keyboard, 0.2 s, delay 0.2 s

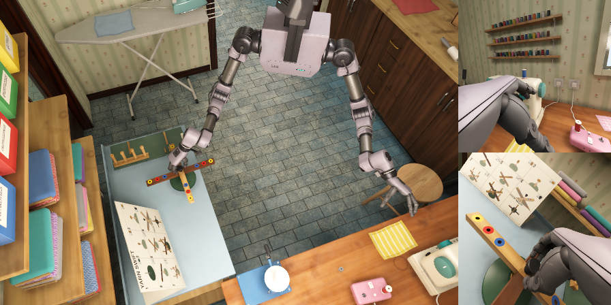R -276 1446 836, 1 100 0, -83 0 -56, 38, tips 15 21 124, 23 74 125, 5 73 125, -11 40 66, -27 38 59. L 705 1279 531, -10 71 -69, -81 35 48, 96, tips 15 12 123, 26 -105 124, 5 -106 125, -16 -106 122, -40 -102 103. Base. Camera 1573, -1 84 54, 100 1 0

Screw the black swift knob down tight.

R> e1 x14 thumb 0 2 0 index 0 -2 0 middle 0 -3 0
